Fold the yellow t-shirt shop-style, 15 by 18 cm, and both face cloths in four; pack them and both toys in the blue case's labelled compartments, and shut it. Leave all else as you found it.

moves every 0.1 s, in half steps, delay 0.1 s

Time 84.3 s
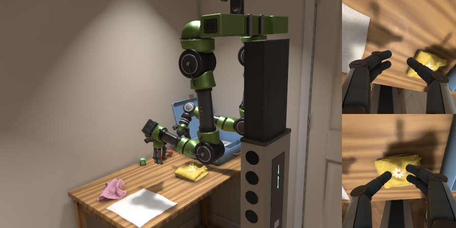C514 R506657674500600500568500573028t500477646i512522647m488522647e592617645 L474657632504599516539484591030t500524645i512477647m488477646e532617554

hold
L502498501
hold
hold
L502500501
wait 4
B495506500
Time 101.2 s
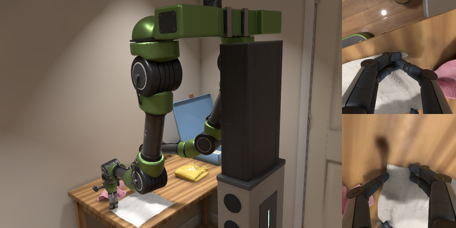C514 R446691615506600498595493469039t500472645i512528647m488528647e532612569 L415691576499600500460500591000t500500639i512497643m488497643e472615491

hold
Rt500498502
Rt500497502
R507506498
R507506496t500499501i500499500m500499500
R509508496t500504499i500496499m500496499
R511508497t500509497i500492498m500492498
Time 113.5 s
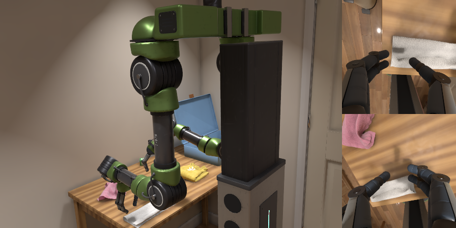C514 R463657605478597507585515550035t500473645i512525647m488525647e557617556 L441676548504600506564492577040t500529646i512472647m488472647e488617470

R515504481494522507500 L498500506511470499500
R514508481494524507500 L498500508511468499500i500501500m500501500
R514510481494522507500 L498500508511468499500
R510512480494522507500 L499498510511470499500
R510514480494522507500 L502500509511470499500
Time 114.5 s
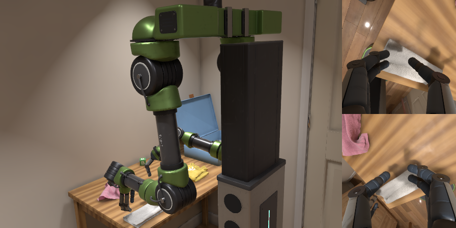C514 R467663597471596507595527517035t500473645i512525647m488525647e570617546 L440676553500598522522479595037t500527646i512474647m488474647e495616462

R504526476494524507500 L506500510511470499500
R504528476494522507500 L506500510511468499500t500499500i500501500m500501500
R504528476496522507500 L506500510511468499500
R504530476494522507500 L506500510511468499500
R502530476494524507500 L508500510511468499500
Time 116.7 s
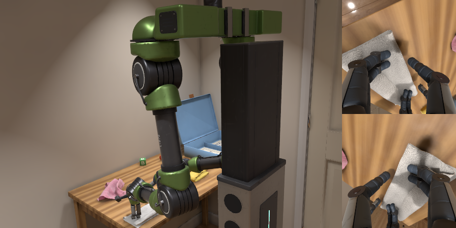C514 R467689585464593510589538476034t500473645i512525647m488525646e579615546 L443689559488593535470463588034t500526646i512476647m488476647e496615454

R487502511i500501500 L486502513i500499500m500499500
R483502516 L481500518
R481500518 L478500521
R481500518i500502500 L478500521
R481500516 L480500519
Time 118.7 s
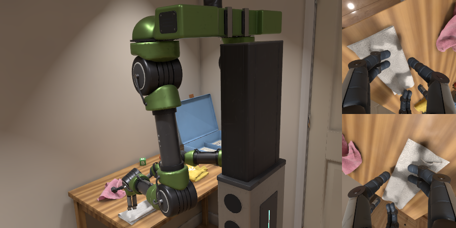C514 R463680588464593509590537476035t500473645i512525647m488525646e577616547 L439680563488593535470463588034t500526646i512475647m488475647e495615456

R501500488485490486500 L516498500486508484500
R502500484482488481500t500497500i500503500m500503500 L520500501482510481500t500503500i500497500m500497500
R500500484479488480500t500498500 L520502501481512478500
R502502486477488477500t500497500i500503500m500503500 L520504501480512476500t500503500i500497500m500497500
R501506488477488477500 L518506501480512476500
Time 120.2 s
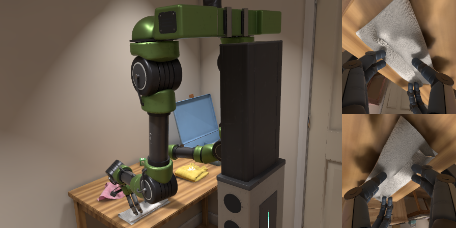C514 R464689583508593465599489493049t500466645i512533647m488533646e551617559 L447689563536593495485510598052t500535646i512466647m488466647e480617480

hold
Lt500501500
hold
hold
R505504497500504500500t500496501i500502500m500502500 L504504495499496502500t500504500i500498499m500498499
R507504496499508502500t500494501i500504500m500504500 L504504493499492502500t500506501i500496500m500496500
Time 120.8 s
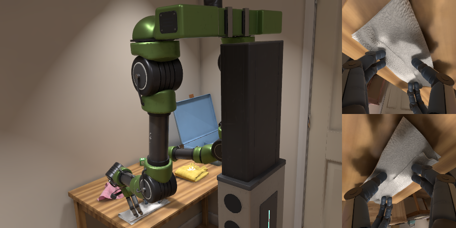C514 R464690582508593465599490494048t500467645i512533647m488533646e550617559 L447690564536593496485510598051t500534645i512466647m488466647e480617480

R507504496499512502500t500493501 L507504491500490500500t500508501i500496500
R508504494501512502500t500492500i500503500m500503500 L507504491500490500500t500508500m500497500
R507504496502512501500t500491500i500504500m500503500 L507504491500490500500t500510500i500497500m500497500
R507504496502510501500t500490500m500503500 L506504493502490501500t500510500i500497500m500497500
R507504496500510500500t500489500i500505500m500504500 L506504493502490501500t500511500i500496500m500496500
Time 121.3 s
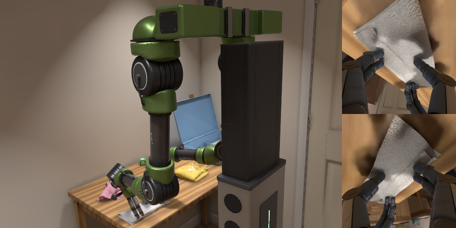C514 R465690582503594465599492486058t500462645i512537646m488537646e554617557 L448690562535594500478508597061t500540645i512462647m488461647e482617477

R507504496500508500500t500489500i500504500m500504500 L506504493502490501500t500510500i500495500m500496500
R508504494500508500500t500489500i500506500m500505500 L506504493499492502500t500510500i500493500m500496500
R508504494500508500500t500490500i500506500m500505500 L506504493499492502500t500509500i500492500m500496500
R508504494502508501500t500490500i500507500m500504500 L506504493500492500500t500509500i500492500m500496500
R507504496502508501500t500490500i500508500m500505500 L506504493500492500500t500509500m500495500
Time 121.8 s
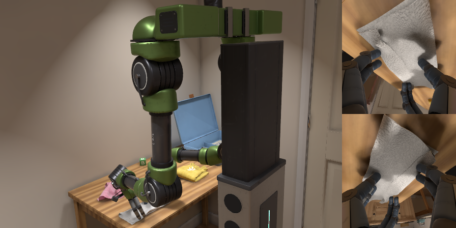C514 R466690581500594465598493480074t500452645i512543646m488543646e557617555 L449690561534594504472507596077t500549645i512454647m488456647e484617474

R507504496500508500500i500507500 L504504493500494500500t500508500i500498500
R507504496500508500500t500492500i500507500m500505500 L504504493500494500500t500508500i500498500m500495500
R507504496500506500500 L506504493500494500500
R507504496500506500500t500493500m500505500 L506504493500494500500t500506499i500496500m500495500
R507502496500506500500t500495500i500501500 L505504495499494502500
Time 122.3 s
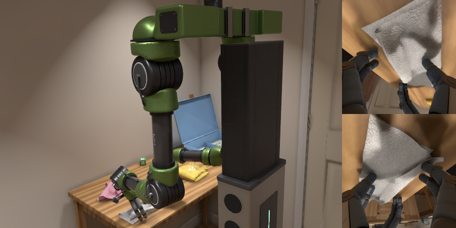C514 R467690580496594465597495475089t500444645i512552647m488549646e560617554 L450690560534594507468505594090t500557645i512450647m488450647e486617471

R507502496500506500500t500494500i500503500m500505500 L506502493499494502500t500505499i500495500m500495500
R505502495500506500500i500504500m500503500 L506502493500494500500
R506502493t500495499i500506500m500504500 L507502491500494500500t500504500i500493500m500496500
R508502494500504500500t500497499i500506499 L506502493500494500500i500494500m500497500
R508502494500504500500t500496499i500509499m500505500 L507502491t500503500i500492499m500496499
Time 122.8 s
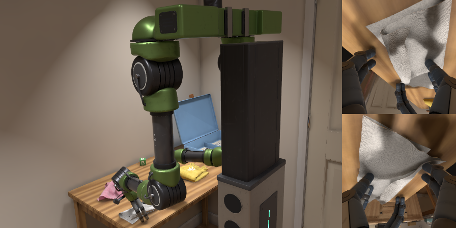C514 R468690579494594465596495472099t500438645i512554647m488554647e562617553 L451691559533594508464505593102t500563644i512444647m488444647e487617469

R510502494500506500500t500498500 L507500491500496500500t500502501m500497500
R508502492t500496500i500510499m500505500 L507500491500496500500t500503501i500496500m500495500
R510500492502504501500t500497500i500509499 L506500493500496500500i500499500
R508500494502504501500t500497500i500508499m500504500 L506502493500496500500t500502500i500498500m500495500
R508500494i500501501m500503500 L506502493500496500500t500501500m500497500
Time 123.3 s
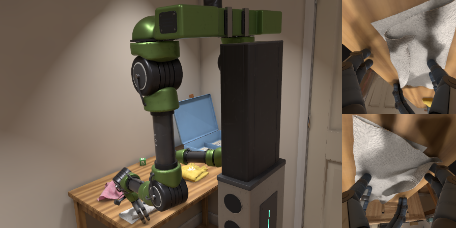C514 R470691578493594466595496469113t500433645i512565646m488560647e564617551 L452690558533594510461504592113t500568645i512437646m488438647e489617467

R507500496500504500500t500500501i500497501 L507502491500496500500
R505500495t500501501 Lt500499501
Rt500503501m500499500 Lt500498501
Rt500510502i500495501m500495501 Lt500496501
Rt500516503i500491502m500490502
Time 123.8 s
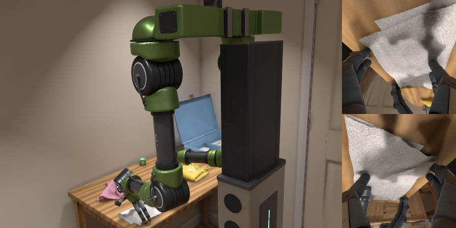C514 R471691578492594466594496467114t500432645i512564647m488562647e565617551 L453691557533594511459504591116t500569645i512436646m488436647e489617466

Rt500518502i500489502m500488501 Lt500495501
Rt500511501i500493501m500493500 Lt500496501
Rt500505500i500496500 Lt500496501
hold
Rt500501499i500498499 Lt500496501
R502502499t500500499m500501499 L502500499t500498501i500501501
R502492499t500498500i500501500m500503500 L503490497t500495501i500504501m500503501
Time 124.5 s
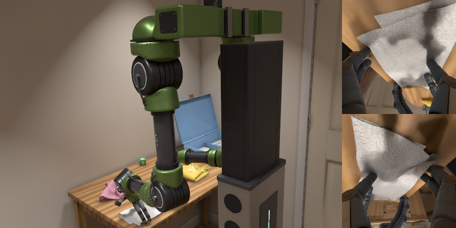C514 R470690578492594466594496467091t500445646i512556647m488551648e565617551 L453690557533594511459503591113t500566646i512436646m488436647e489617466

R504480501t500496500i500503500m500506499 L503480497t500497500i500503500m500503500
R504468501t500494500i500505500m500508500 L501468496t500493501i500505501m500505501
R504462501t500498499i500501499m500504499 L499462498499500502500t500482502i500514502m500514502
R506464502506496502500 L500464494500504506500t500498500i500500499m500500499
R506468502510490503500t500503500i500497500m500497500 L498468493501510511500t500492500i500507500m500507500
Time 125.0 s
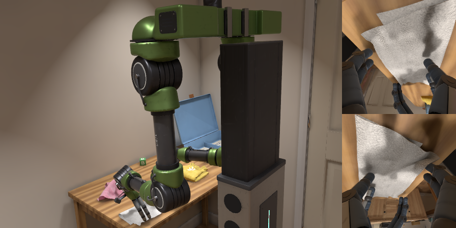C514 R471685578492594466594496467100t500441646i512558647m488558647e567617550 L452685556533594511459504591091t500553648i512446648m488445648e490617465

R510474501512486503500t500505501i500497501 L500474492503514511500t500504498i500498499m500498499
R513478499513486504500t500514501i500490501m500490501 L499478489503514513500t500499499i500502500m500502500
R515480498513486504500t500502500i500499500m500499500 L500480485503514513500t500486499i500512500m500512500
R517482498513486506500t500510500i500491500m500491500 L500480484503514513500t500497499i500503499m500502499
R519484499513486506500t500500499i500499499m500499499 L501482482503514513500t500499499i500503499m500502499
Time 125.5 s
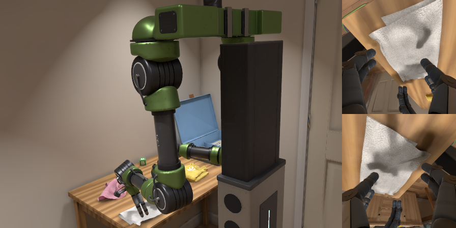C514 R473680578493596475597501476086t500449646i512552647m488552647e571617548 L452680554525596509468499595079t500547646i512451647m488451648e493616461

R519484499513488504500t500506500i500496500m500496500 L501484482503514513500t500495499i500504499m500503499
R521486500513488504500t500518497i500486499m500486499 L501486482503514513500t500486499i500510500m500510500
R521488500512486503500t500504500i500495500m500495500 L501488482503516513500t500497500i500505500m500505500
R521490500512486503500t500501500i500499500m500499500 L500492479505516514500t500501500
R521492500513486504500t500497501i500498500m500498500 L499492481505514514500t500501501i500503500m500503500
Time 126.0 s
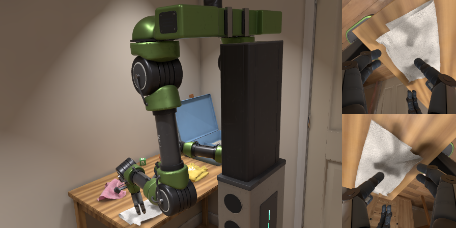C514 R477677579492598483599506486063t500461645i512542647m488542647e576616545 L452677551516598509479494598066t500540645i512458647m488457647e496616457

R521494500513486504500 L499494481503514513500t500495500i500503500m500503500
R518496501514486502500t500504500 L501496482499514512500t500486498i500508499m500508499
R516498502511488497500t500505500i500495500m500495500 L498498483494512513500t500495500i500505500m500505500
R515500504512490493500t500509500i500491500m500491500 L496500484491510512500t500495500i500508500m500508500
R515500504513490489500t500505500i500488500m500488500 L496500484489510511500t500496501i500505500m500510500
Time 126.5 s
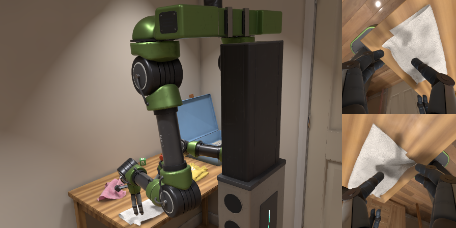C514 R481676579492599492600507496058t500463646i512538647m488538647e579615544 L451676547507599508490493599053t500533645i512464646m488463646e497615454

R515500504513490489500t500505500i500488500m500488500 L496500484489510511500i500508500m500508500
R513500504511492491500t500506500i500495500m500495500 L497500487491510510500t500495500i500505500
R510500503508494494500i500496500m500496500 L499500489493506509500t500496500i500505500m500505500
Rt500501500i500499500m500499500 Li500502500m500502500
Rt500507498i500493499m500493499 L501498496498502501500t500489497i500508498m500509498
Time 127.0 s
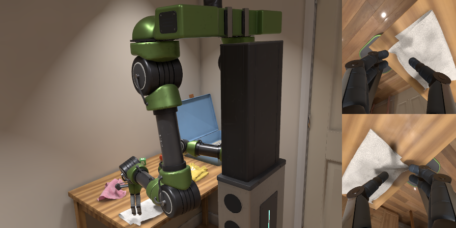C514 R484677580499600500600501503038t500472646i512527647m488527647e580615544 L450677544500600501496499600038t500527645i512473646m488472646e497615454

R502498499t500501500i500499500m500499500 Lt500499500i500502500m500502500
Rt500508498i500495499m500495499 Lt500494498i500505499m500505499
Rt500499500i500502500m500502500 Lt500505501i500498501m500498501
R502500499 L501500498t500504501
R508506494t500497501 L505506491502498501500i500498501
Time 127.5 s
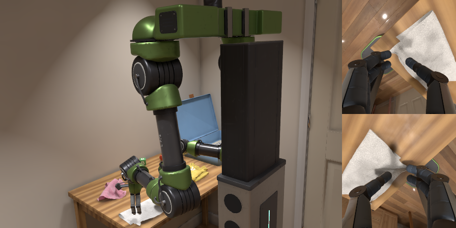C514 R484676580499600500600501503032t500475645i512524646m488524646e580615544 L450676544500600500497500600031t500524645i512476646m488476646e497615454

R516514488 L507514481
R524526482499502502500 L512526472502498501500
R529534479499504502500 L513534468502496501500
R526540482499504502500 L512540470502496501500
R521542485501504502500 L509542475504496501500
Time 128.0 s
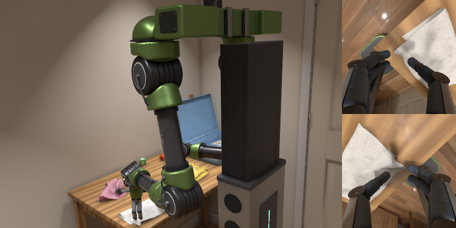C514 R488682577499600500600501502034t500474645i512525646m488525646e584614542 L452682539500600501495499600034t500526645i512475647m488475646e500613450

R511544491 L504544487
R505544495499502502500 L502544492502498501500
R502538499499502502500 L501538498
R500530500 L501530498
hold
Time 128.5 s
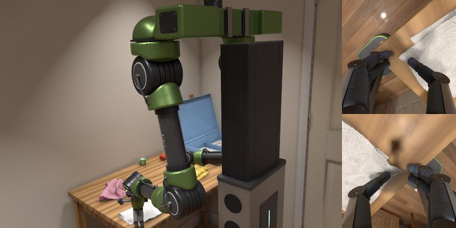C514 R490691576497600500600503500034t500474645i512525646m488525646e585613542 L452691537499600502493498600034t500526645i512475646m488475646e501613449

L502508499
hold
Rm500500501
Ri500500501
L502506501m500499501
R500508500m500499501 L501506502
R496508499t500502501i500497501m500497501 L501506504t500498500i500502501m500502501
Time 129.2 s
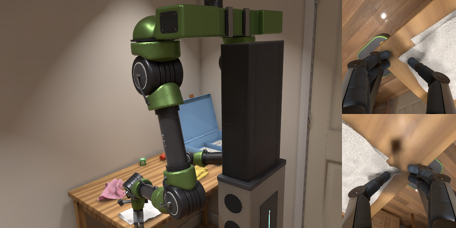C514 R490691576497600500600503500034t500474645i512525646m488525646e585613542 L452691537499600502494498600034t500526645i512475646m488475646e501613450

Rt500506498i500495499m500495499 L500506506t500493498i500505499m500504499
R494508500t500515495i500488497m500488497 L500506506t500485495i500512497m500512497
R492508500t500524489i500480493m500480493 L500506508t500476490i500520494m500520494
R492504500t500524489i500480493m500480493 L500504508t500476489i500521493m500521493
R492500498t500520490i500482493m500482493 L500500508t500480490i500518493m500518493
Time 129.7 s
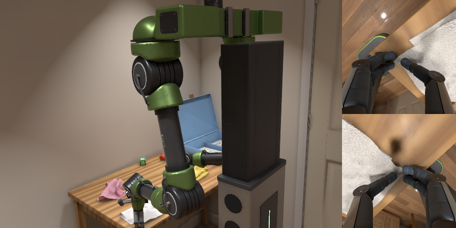C514 R488692576498600500600502500000t500496637i512508641m488508641e584614543 L452692538499600502494498600000t500504637i512492642m488492641e500614450

R494498498t500511497i500489497m500489497 L500498506t500491497i500510497m500510497
R496498499t500507499 L501498504t500495500i500507499m500508498
R496500499t500509497i500491497m500489496 L501498504t500493499i500508498m500510498
R496500499t500509496i500490496m500489496 L501500504t500492497i500510496m500510496
R494500500t500511494i500488495m500487495 L500500506t500489495i500512495m500513495
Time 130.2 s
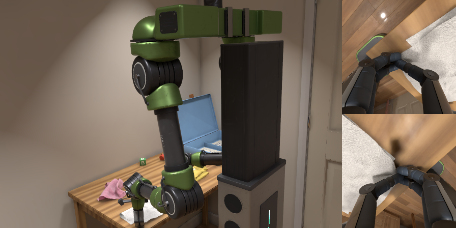C514 R487692576497600500600503500000t500500638i512504642m488505642e583614544 L452692540499600502493498600000t500500638i512496642m488495643e499614451

R494500500t500512493i500487494m500486494 L500500506
R494500500t500512494i500488495m500487494 L500500506t500490496i500510496m500511496
Rt500510495i500490496m500488495 Lt500493497i500509496m500509496
Rt500509497i500491497m500490496 Lt500495498i500507497m500507497
Rt500506498i500493497m500491497 Lt500498500i500505499m500505498
Rt500515491i500485492m500484492 Lt500490495i500511495m500511495
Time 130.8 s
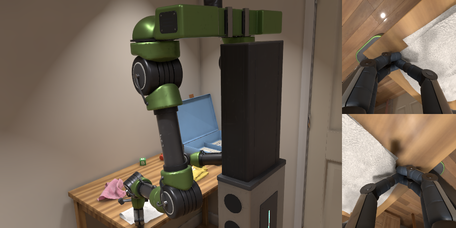C514 R486691576497600500600503500000t500500640i512504643m488504644e582614544 L452691541499600502494497600000t500500640i512496644m488496644e498614451

Rt500519487i500482490m500481489 Lt500481488i500518490m500519490
Rm500481489 Lt500480487i500519489m500520489
Rt500519487i500482490m500481489 Li500519489
hold
hold
Li500518490
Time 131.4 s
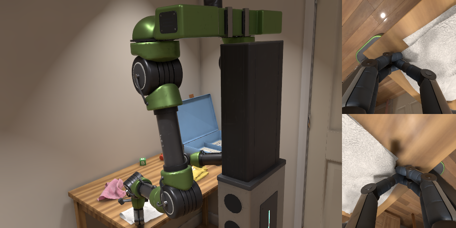C514 R486692576497600500600503500000t500501639i512501643m488504643e582614544 L452692541499600502493498600000t500498639i512499643m488498643e498614451

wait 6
R498490501 L498490501
R496480507502500501500 L495478505m500519490
R491466512504500501500 L489464509499500502500
R487458517 L484456514501500504500t500482488
R482454522504500499500 L479456517501498504500i500518490m500518489
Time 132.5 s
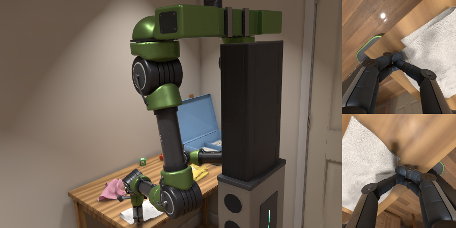C514 R485687578497600501600503500000t500502638i512501643m488502643e582614544 L450687542498600502493497600000t500498639i512499643m488499643e498614452

R477456525 L474458520t500481487
R474460528502502501500 L470460525m500518489
R471462529t500490507i500504504m500504504 L465462528499498502500
R468464533501502502500t500492507i500503504m500503504 L463464529501498502500
R466466534 L463466529
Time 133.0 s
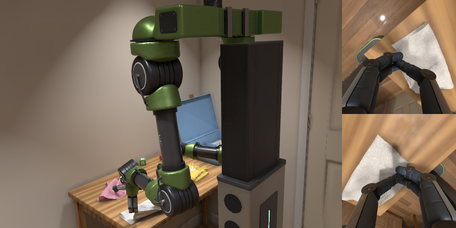C514 R479678584497600503600503499000t500499642i512504646m488504646e576616546 L443678548497600503492497600000t500498639i512499643m488499643e495616457

R466468534501502502500t500504499i500493497m500493497 L463468529
R466470532t500510494i500488494m500487494 L462470531501498502500
R477478525502502501500t500503499i500494497m500493497 L473478524
R486488513t500496502i500499500m500499500
Rt500495502i500501500m500501500
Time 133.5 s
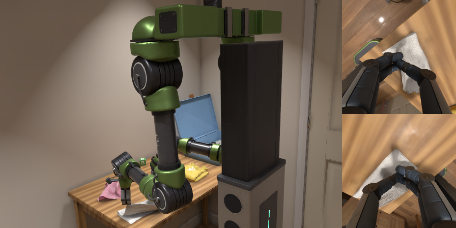C514 R472673591496600504600504498000t500500642i512503646m488503646e569617549 L436673553495600504491496600000t500498639i512499643m488499643e491617464

Rt500495502
R502498499 L502498499
Rt500496501
hold
hold
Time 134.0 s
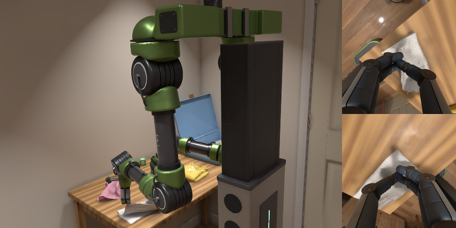C514 R472673591496600504600504498000t500498642i512503646m488504646e569617549 L437673553495600504491496600000t500498639i512499643m488499643e491617464

Ri500501500
hold
R505498495t500494502i500503501m500503501
R506500493500502500500t500490503i500508502m500507501
R510500492498504499500t500486503i500512502m500511501
R513500491499506498500t500490502i500509501m500508501
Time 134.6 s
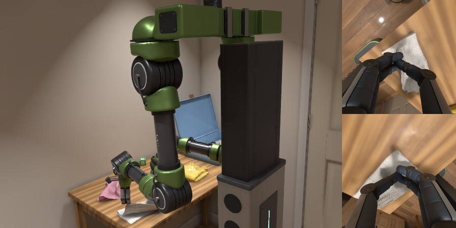C514 R473673590496600504600504497000t500492644i512507647m488507647e570617548 L437673553495600504491496600000t500498639i512499643m488499643e491617464

R513500489499506498500t500492501i500508500m500508500
R514500487499506498500t500495500m500506500
R513502489498506499500t500495501i500506500m500506500
R515502490498506499500t500496500m500505500
R515502490498504499500t500495501i500505500m500505500
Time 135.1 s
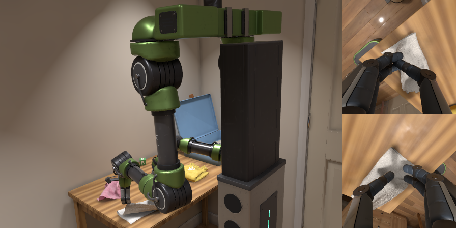C514 R476673588497600502600503493020t500481645i512518647m488518647e573616547 L437673553495600504491496600000t500498639i512499643m488499643e491617464

R515500490499504498500t500496500
R513500489499506498500t500495500i500505500m500505500
R513500489499506498500t500497500i500503500m500503500
R514500487498506499500t500496500i500505499m500505499
R513500489498506499500
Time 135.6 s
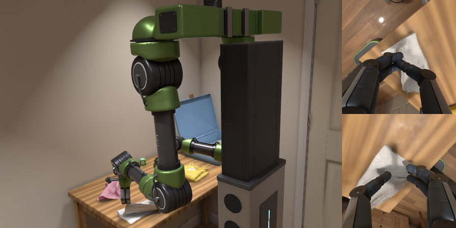C514 R478674586499600501599501489032t500475645i512524647m488524647e575616546 L437673553495600504491496600000t500498639i512499643m488499643e491617464

R513500491t500496500i500504500m500504500
R510500492499504498500
hold
Ri500501500
hold
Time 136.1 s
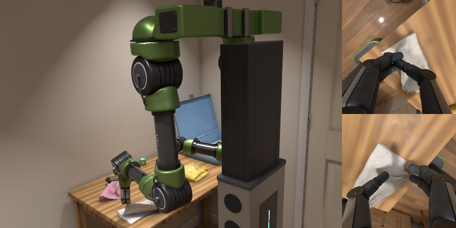C514 R480674584500600500599500486040t500471646i512528647m488528647e576616546 L437673553495600504491496600000t500498639i512499643m488499643e491617464

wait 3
R502498499
hold
hold
R508504486
R512512470499500502500
R518524455501502502500
R521534448501504504500
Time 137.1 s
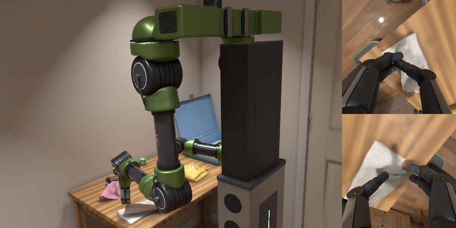C514 R482676581499600500599501485040t500471646i512528647m488528647e580615546 L436673553495600504491496600000t500498639i512499643m488499643e491617464

R522544450
R517548459499504504500
R511554474
R506554485499502502500
R504550495
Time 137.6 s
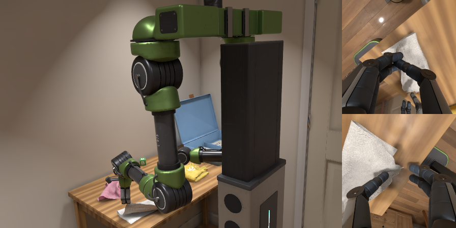C514 R485686573498600500598502483040t500471646i512528647m488528647e585614546 L437673553495600504491496600000t500498639i512499643m488499643e491617464

R503538497
R502522499
hold
hold
hold
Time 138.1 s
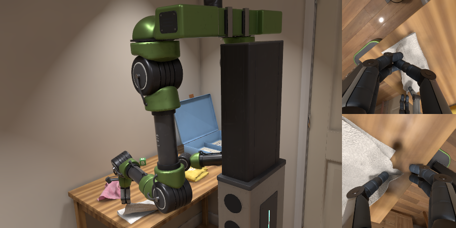C514 R485691573498600500598502483040t500471646i512528646m488528646e584614547 L437673553495600504491496600000t500498639i512499643m488499643e491617464

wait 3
R498504499
R496504499t500503500i500497500m500498500
R494504500t500506498i500495499m500495499
R494504500t500514496i500489498m500489498
R494504500t500523491i500481494m500481494
R494502500t500524490i500479494m500479494
